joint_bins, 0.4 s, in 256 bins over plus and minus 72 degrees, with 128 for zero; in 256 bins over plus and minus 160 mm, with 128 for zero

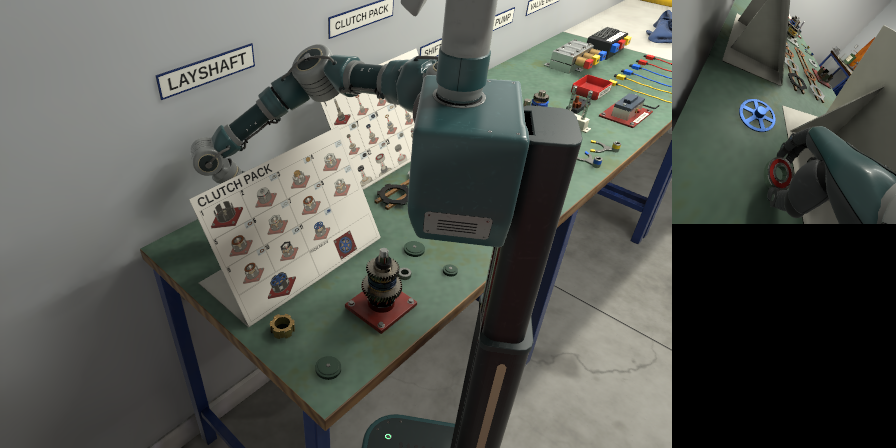R joints 81 33 -117 63 -79 95 5, 510 -269 47, 0 1 -100, -91 -42 0, 40, tips 15 19 124, 24 74 126, 7 74 125, -10 40 61, -21 40 55. Torso joints 828. Base. Camera 76 824 930, 16 -77 -62, -98 -20 -1

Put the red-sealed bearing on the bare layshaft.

145 137 132 145 132 143 135 67 128 128 128 128 128 128 128 128 128 128 129 125 128 129 126 128 128 128 128
